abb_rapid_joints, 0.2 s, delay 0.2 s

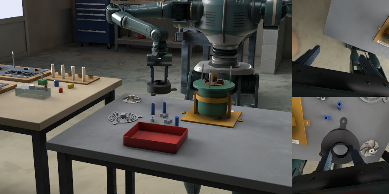R joints 83 73 -104 134 -106 77 52, 307 -268 124, 0 0 -100, 21 -98 0, 49. L joints 18 110 -8 128 112 -87 33, 299 373 310, 0 0 -100, 0 -100 0, 110. Torso joints 427. Base. Camera 2080 113 599, -93 -23 -29, -24 97 0
T_ROB_R: MoveAbsJ [83.2,72.6,-103.6,134.0,-105.7,77.4,51.6], vmax, fine, tool0;
T_ROB_R: g_MoveTo 49.2;
T_ROB_L: MoveAbsJ [18.0,110.0,-7.6,128.2,111.8,-86.9,33.3], vmax, fine, tool0;
T_ROB_L: g_MoveTo 110.0;
Set_torso [426.7];
Set_base [0.0,0.0,0.0];

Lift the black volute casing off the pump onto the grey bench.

T_ROB_R: MoveAbsJ [77.2,69.3,-110.2,128.7,-115.0,68.8,53.3], vmax, fine, tool0;
T_ROB_R: g_MoveTo 39.7;
T_ROB_L: MoveAbsJ [18.1,110.0,-7.7,128.2,111.8,-86.9,33.2], vmax, fine, tool0;
Set_base [0.1,0.0,0.0];
